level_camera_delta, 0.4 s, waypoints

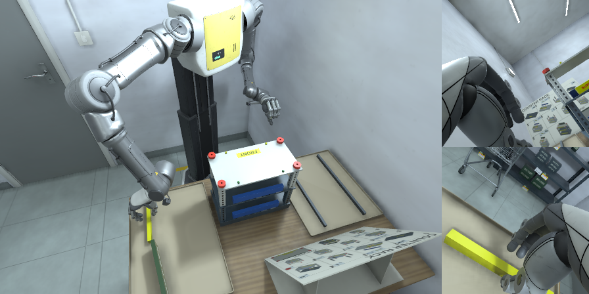R -313 824 449, 0 100 0, -97 0 -25, 34, tips 14 26 134, 26 76 135, 7 76 136, -11 44 71. L 240 708 901, 17 42 -89, -8 91 41, 19, tips 12 -8 134, 22 -42 120, 5 -43 116, -11 -41 115. Base. Camera 871, -2 71 71, 100 2 0

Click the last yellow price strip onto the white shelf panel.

R501512501500500500490t501505500i500496500m500494500r500500500 L500500500t500500500i500500500m500500500r500500500 B500500500
